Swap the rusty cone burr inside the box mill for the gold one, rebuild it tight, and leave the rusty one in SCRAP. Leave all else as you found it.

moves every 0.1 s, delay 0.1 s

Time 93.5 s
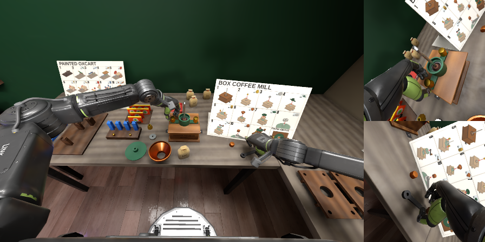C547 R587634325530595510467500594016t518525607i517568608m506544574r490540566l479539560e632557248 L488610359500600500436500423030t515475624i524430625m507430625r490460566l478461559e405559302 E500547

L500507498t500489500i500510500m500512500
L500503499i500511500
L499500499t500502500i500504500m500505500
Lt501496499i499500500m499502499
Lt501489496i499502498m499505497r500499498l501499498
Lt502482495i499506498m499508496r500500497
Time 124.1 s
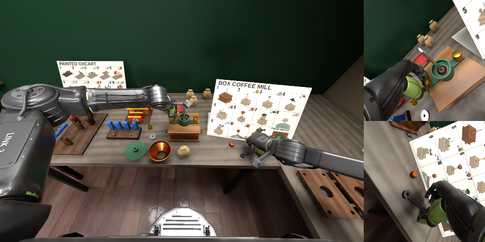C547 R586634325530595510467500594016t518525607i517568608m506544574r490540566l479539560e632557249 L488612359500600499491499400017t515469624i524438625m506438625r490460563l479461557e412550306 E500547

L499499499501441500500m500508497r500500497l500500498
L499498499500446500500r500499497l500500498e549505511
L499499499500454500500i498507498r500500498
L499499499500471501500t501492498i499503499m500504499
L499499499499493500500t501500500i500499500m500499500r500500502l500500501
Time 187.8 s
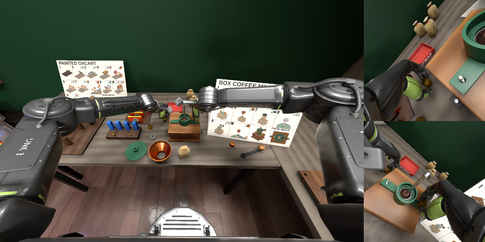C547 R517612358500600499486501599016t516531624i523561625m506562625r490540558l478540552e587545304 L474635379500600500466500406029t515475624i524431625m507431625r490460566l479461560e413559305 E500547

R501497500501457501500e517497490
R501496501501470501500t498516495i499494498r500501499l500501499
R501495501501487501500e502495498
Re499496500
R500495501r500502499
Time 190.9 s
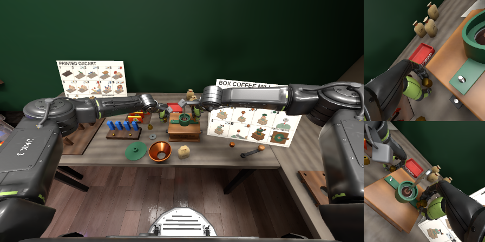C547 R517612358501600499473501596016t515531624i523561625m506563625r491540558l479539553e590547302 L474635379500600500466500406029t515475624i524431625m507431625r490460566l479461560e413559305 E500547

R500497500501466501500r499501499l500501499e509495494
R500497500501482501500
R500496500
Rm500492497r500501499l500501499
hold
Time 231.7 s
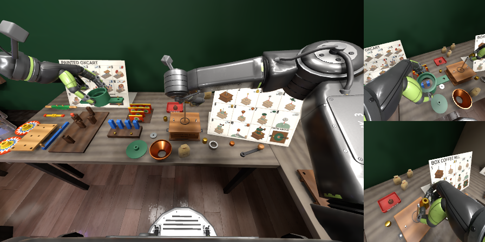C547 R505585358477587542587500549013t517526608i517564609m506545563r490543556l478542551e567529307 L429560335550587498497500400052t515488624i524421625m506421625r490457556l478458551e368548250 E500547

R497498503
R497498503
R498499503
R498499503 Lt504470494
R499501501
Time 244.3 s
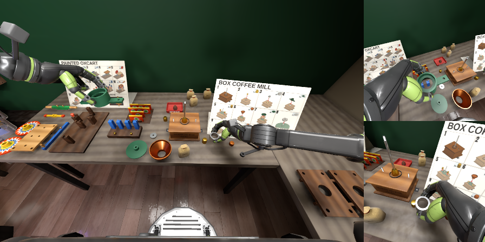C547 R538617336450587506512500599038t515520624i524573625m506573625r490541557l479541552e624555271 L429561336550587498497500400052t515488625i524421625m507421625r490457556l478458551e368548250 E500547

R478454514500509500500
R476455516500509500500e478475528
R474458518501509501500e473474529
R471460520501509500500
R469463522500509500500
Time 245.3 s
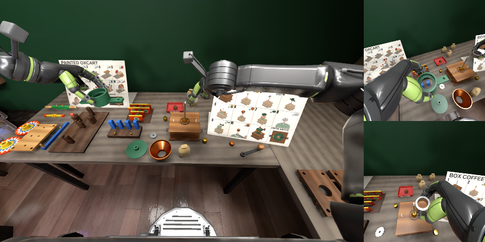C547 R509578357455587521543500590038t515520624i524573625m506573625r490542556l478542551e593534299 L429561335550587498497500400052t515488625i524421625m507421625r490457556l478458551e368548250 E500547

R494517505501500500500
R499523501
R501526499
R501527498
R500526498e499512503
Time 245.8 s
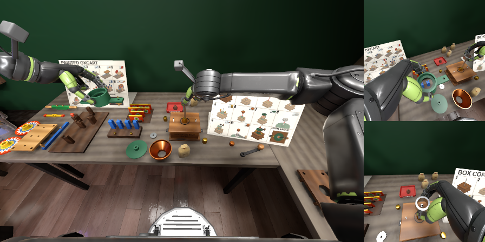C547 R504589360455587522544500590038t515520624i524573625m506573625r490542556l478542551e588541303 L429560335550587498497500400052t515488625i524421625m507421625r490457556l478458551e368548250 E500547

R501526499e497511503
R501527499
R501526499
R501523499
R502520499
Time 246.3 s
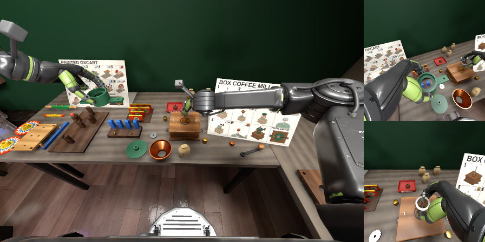C547 R504602360455587522544500590038t515520624i524573625m506573625r490542556l478542551e587546305 L429560335550587498497500400052t515488625i524421625m507421625r490457556l478458551e368548250 E500547

R501513498t503524494r500501500
hold
R501499499
hold
hold
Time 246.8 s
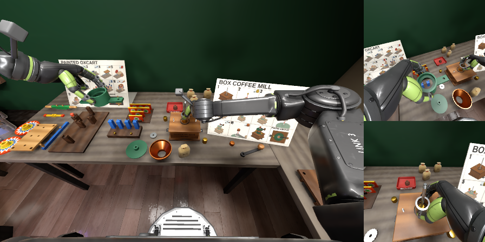C547 R504609360455587522544500590038t515520624i524573625m506573625r490543556l478542551e586550305 L429560335550587498497500400052t515488625i524421625m507421625r490457556l478458551e368548250 E500547

hold
hold
R502498499
hold
hold
Lm499512498
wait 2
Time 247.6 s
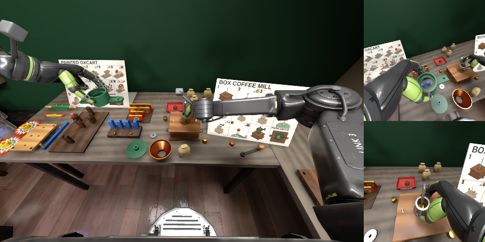C547 R504609360455587522544500590038t515520624i524573625m506573625r490543556l478542551e587550305 L429560335550587498497500400052t515488625i524421625m506421625r490457556l478458551e368548250 E500547

R500499498
R499499497
R499501497
R500503498
R501504499
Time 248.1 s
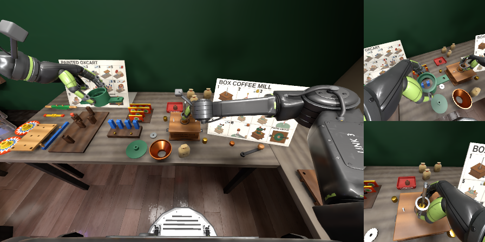C547 R504609360455587522544500590038t515520624i524573625m506573625r490543556l478542551e586550305 L429560335550587498497500400052t515488625i524421625m506421626r490457556l478458551e368548250 E500547

R501504499
R501504499
R501504499
R501504499
R502504499
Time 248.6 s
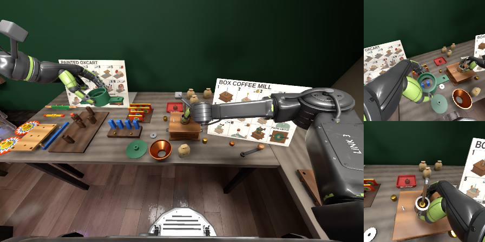C547 R503612360455587522544500590038t515520624i524573625m506573625r490543556l478542551e586552305 L429560335550587498497500400052t515488625i524421625m506421626r490457556l478458551e368548250 E500547

R502504499
R501504499
R501504499
R501504498
R501503498
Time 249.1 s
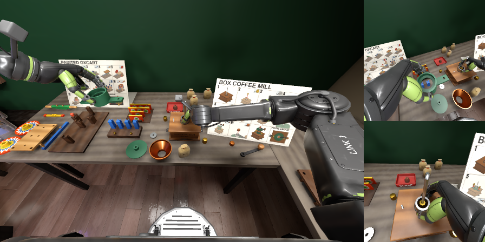C547 R504616360455587522544500590038t515520624i524573625m506573625r490543556l478542551e586554306 L429560335550587498497500400052t515488625i524421625m506421626r490457556l478458551e368548250 E500547

R501503498
R500502498
R501498499
hold
hold
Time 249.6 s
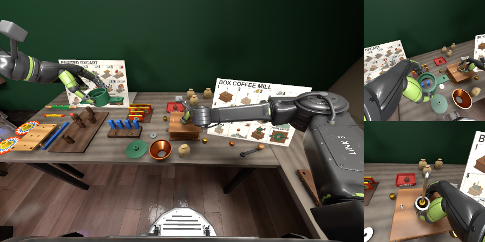C547 R504616360455587522544500590038t516520624i524573625m506573625r490543556l478542551e586555306 L429560335550587498497500400052t515488625i524421625m506421626r490457556l478458551e368548250 E500547

hold
hold
hold
R500498498t501519496i499490498m500490498 L509498501
R501497498t500507499i500496499m500496499 L519499505
R503492497t500499500i500501500m500501500 L532500509
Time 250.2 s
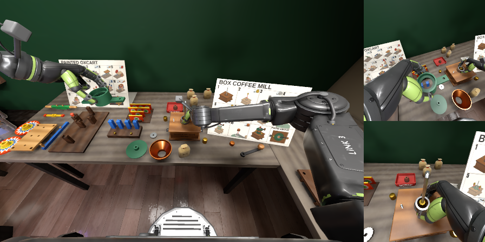C547 R504616360455587522544500590038t515520624i524573625m506574625r490543556l478542551e586555306 L431560336550587498497500400052t515488625i524421625m506421626r490457556l478458551e368548251 E500547

R507486496 L542501513
R511477494499500498500 L549501515
R514471491497499495500 L552502516
R520468487495498491500m500499500r500499502l500499502 L553503516e522486539
R526471481494498488500r500497504l500499503 L552504517e525486538
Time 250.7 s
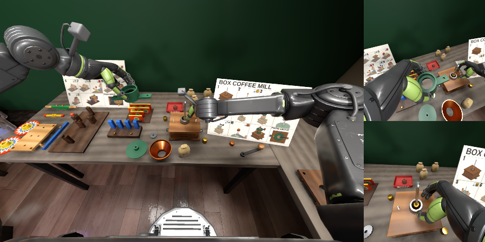C547 R509606357459589519543500590041t515519624i524574625m506575625r490543556l478542551e589548304 L455563344550587498497499400052t515488625i524421625m506421626r490457556l478458551e375543267 E500547

R529481477494498487500r500498506l501498506 L552504517501499500500e528489538
R530495475494498487500r500499504l500499503 L552506516e532492538
R528512476494498487500l501498503 L552507516e534494536
R525527479494498487500r500500502l501499503 L552509517e536497534
R517538484494497486500l501499503 L551511517e539498532
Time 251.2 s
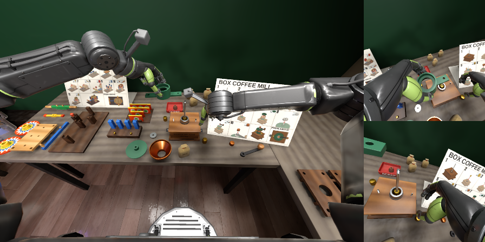C547 R524604345482598508540500592040t515519624i524574625m506574625r490540562l478539557e596538298 L483567354549587498497499400052t515488625i524421625m506421626r490457556l478458551e391537288 E500547

R511544489494497486500r500500502 L547514516e539500528
R505542494495498490500r500500502l500500501 L536517512e531504521
R502536496497499494500r500500502l500500501 L524520508e521509514
R500526497 L511523503e510512508
R500518498 L502525500e502514504
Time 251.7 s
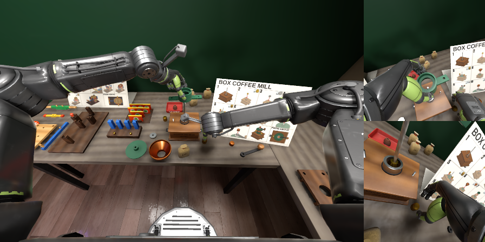C547 R529625340500600499536501593040t515519624i524574625m506574625r490540565l479539559e590546302 L503577360549587498498499400052t515488625i524421625m506421626r490457556l478458551e408538301 E500547

R500508499 L499526498501500499500e499514502
L499528499e499516502
L500528499e500515502
L500527499
R500499499 L500528498
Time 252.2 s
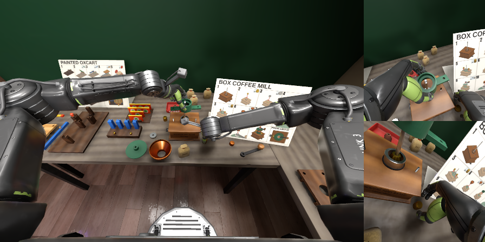C547 R530629340500600500536500593040t515519624i524574625m506574625r490540566l479539560e590549303 L504593361550587499498500400052t515488625i524421625m506421626r490457556l478458551e409546303 E500547

L499527498
L499523499t502470494m501512497
L499517499
L500509499
L500501499
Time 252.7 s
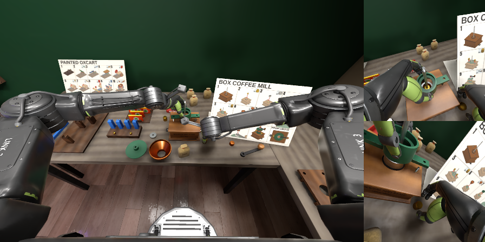C547 R530629340500600500536500593040t515519624i524574625m506574625r490540566l479539560e590549303 L504606360550586499498500400052t514488625i524421625m507421626r490457556l478458551e409554303 E500547

hold
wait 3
R499499499 L499498499
L498498499
R499499499
hold
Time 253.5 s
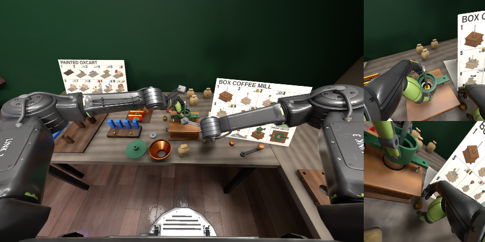C547 R529629340499600500536500593040t515519624i524574625m506574625r490540566l479539560e590549303 L503606361550587499498500400052t514488625i524421625m507421626r490457556l478458551e409555303 E500547

hold
L500498499500500501500t504470494i498517497
L501498498500501503500
L501498497500502505500
L500500498e504494502
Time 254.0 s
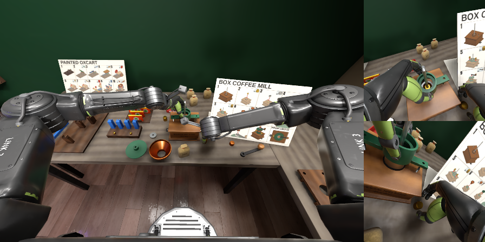C547 R529629340500600500536500593040t515519624i524574625m506574625r490540566l479539560e590549303 L503606360547588498497500400052t515488625i524421625m507421626r490457556l478458551e409554304 E500547

L499502499
L499503499
L500503498
L500502499
L500503499
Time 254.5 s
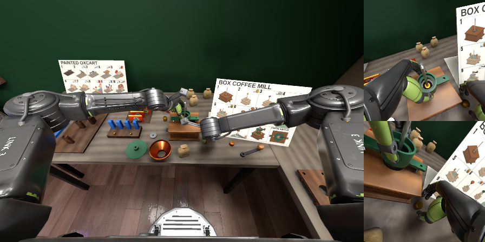C547 R529629340500600500536500593040t515519624i524574625m506574625r490540566l479539560e589549303 L503609360546589498496500400052t515488625i524421625m507421626r490457556l478458551e410554304 E500547

L500504499
L500504499
L500503499
L500503498
L500503498
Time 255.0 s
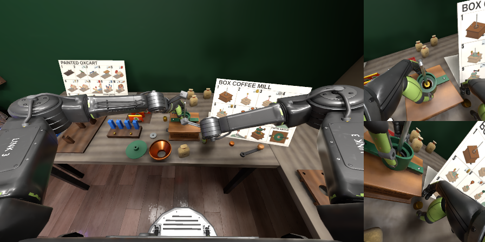C547 R529629340499600500536500593040t515519624i524574625m506574625r490540566l479539560e589549303 L503612360546589498496500400052t515488625i524421625m507421626r490457556l478458551e411556304 E500547

L499503499
L499503499
L500503499
L500502499
L500498499
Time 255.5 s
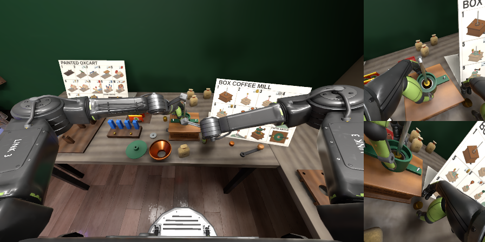C547 R529629340500600500536500593040t515519624i524574625m506574625r490540566l479539560e589549303 L503614360546589498496500400052t515488625i524421625m507421626r490457556l478458551e411557304 E500547

hold
hold
hold
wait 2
R500504500t500501500
R501510500t500506499i500497499m500498499l500500499
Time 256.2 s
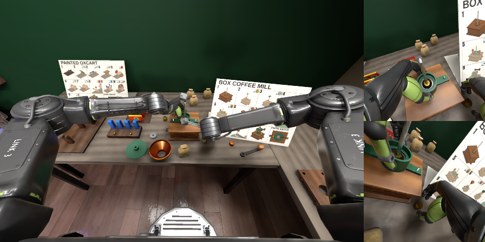C547 R529629340499600500536500593040t515519624i524574625m506574625r490540566l479539560e589549303 L503613360546589498496500400052t516488625i524421625m507421626r490457556l478458551e411557304 E500547

R501512500t500505500i500495500m500495500l501500500
R500510499i500498500m500498500
R500506499t500507499i499496500m500496500r500500498l500500498
R500503499t500508500i500491500m500491500r500500501l499500500
Rt500510500i500489500m500489500r500500501l500500501
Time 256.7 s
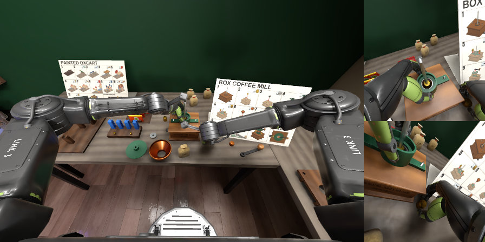C547 R529635341499600500536500593028t515527624i523569625m506569625r490540565l479539559e589553304 L503613360546589498496500400052t516488625i524421625m507421626r490457556l478458551e411557304 E500547

Rt500502500i500497500m500498500r500500501
Rt500504498m500500498r500500499l501500499
Rt501511496i499498498m500497497r500500497l501500497
Rt501508497i499498498m500497498
Rt500508499i499495499m500494499r500500497l501500497
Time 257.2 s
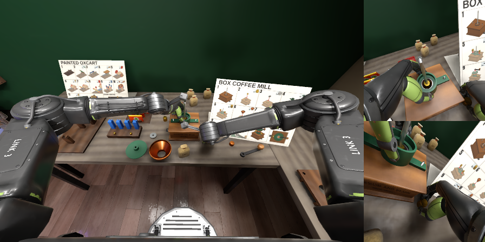C547 R529635340499600500536500593018t516532623i523564625m506565624r490540564l479539558e589553304 L503613360546589498496500400052t516488625i524421625m507421626r490457556l478458551e411557304 E500547

Rt500507499r500500497
Ri500495499l500500497
Rt500510497i500495498m500494498r500500497
Ri500495499l500500498
R500497499r500501497l500501498 Lt502477496i498513498m499509498
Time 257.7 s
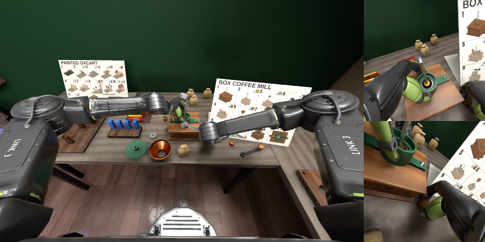C547 R529635340499600500536500593017t516532624i524563625m507564625r490540560l479539554e589553304 L503613360546589498496500400052t516488625i524421625m507421626r490457556l478458551e411557304 E500547

R500491499 Lt501492500i499504500m500503500
R500483499500499500500 L500497499t500501500i500499500m500499500
R500472499500495500500m499494498r500501498l500501499 L497491498t500503500i500497500m501497500
R500461499500491500500t501511497m499493498 L493483498500500501500t500504500i500495500m500495500
R499453500500488500500t501513496i499494498l500501499 L489474498500500502500t500510499i500488499m500488499r500502504l500501504
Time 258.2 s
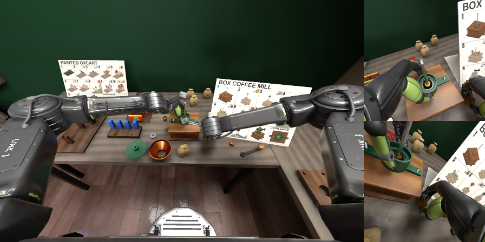C547 R529626340499600500532500595017t515532624i524563625m506564625r490541557l478540552e590549302 L502611360546589498496500400058t515491625i524418625m507419626r490457556l478458551e410557304 E500547

R498449500500485500500t501514496i499493498m500492497r499501499l500501499 L485468498500500503500t500508500i500490500m500490500r500501503l500501503
R498448501500484500500t501515495m500491497 L477464495500500505500t500504500i500494500m500494500r500502507l501502506e485473490
R498448502500484500500t501516495i499493498r500502499 L468462492500500507500r500501504l500500503
R498448503500484500500e512475483 L462463489500500508500i500501500r500500504l500500503
R497447505500484500500 L460466487500500508500r500500502l500500502
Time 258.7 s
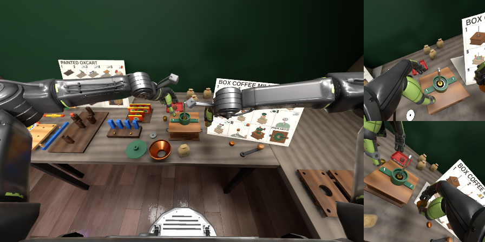C547 R529599341500600500504500600016t516532624i524562625m506564625r490543556l478542551e599534294 L489593358537593499496500400075t515498625i524408625m507408626r490459562l478460556e403545299 E500547

R495447507500484500500 L458469485500500508500r500500502
R495449508500484500500 L457471484500500509500
R493453511500485500500 L456472484500500509500r500500502l501500501
R491459514500486500500 L456473484500500509500r500501501
R489473516500489500500 L455475483499500509500r500501501e479491472
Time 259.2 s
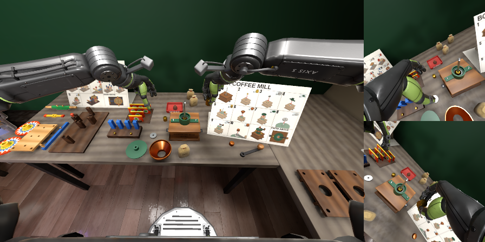C547 R526572347500600500475500597016t516532624i524562625m506564625r490543556l478542551e602524288 L466577350523597500497500400075t515498625i524408625m507408626r490459565l479460559e389536286 E500547

R489489517501491500500 L454476483499500509500l500501501e481492472
R490508517501491500500 L454476483500500509500e481497472
R491524516500489500500 L456477483500500508500e483500473
R493538514500487500500 L459480483500499508500
R494546510500485500500 L463483485500499507500
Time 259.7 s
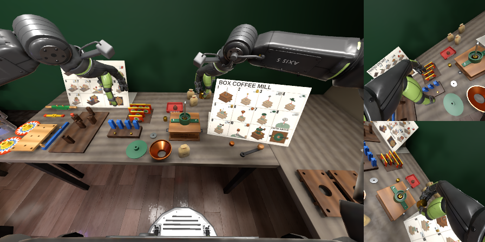C547 R520575356500600499455501589016t516532624i524562625m506564626r490543555l478542551e597527294 L440565342507600500497500400075t515498625i524408625m507408626r490460566l479461560e378534271 E500547

R496549507501485500500e500526509 L472486488500500506500
R498549504501487500500e500524507 L482490492500500504500
R500545502501492500500 L492495495
R500540500
R500529499500500501500
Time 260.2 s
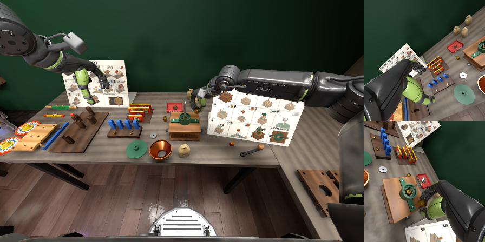C547 R518603360501600500437500578016t516532624i524562625m506564626r490543556l478542551e596542299 L429560337500600500498500400075t515498625i524408625m507408626r490460566l479461560e374536262 E500547

R501519499
R501508499
R501502499
Rm500490496
hold
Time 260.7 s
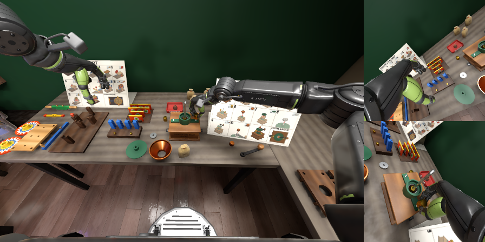C547 R518608360500600500437500578016t516532624i524562625m506564626r490543556l478542551e596545299 L429560337500600500498500400075t515498625i524408625m507408626r490460566l479461560e374535263 E500547

hold
hold
hold
L502499499
hold
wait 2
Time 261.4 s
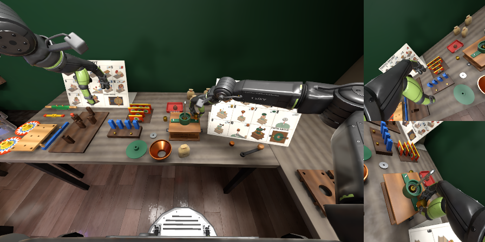C547 R518608360500600500437500578016t516532624i524562625m507564625r490543556l478542551e596545299 L429560337500600500498500400075t515498625i524408625m507408626r490460566l479461560e374535263 E500547

hold
R501498500
R501500500
R501502500
R501504499
R501504499
R501504499
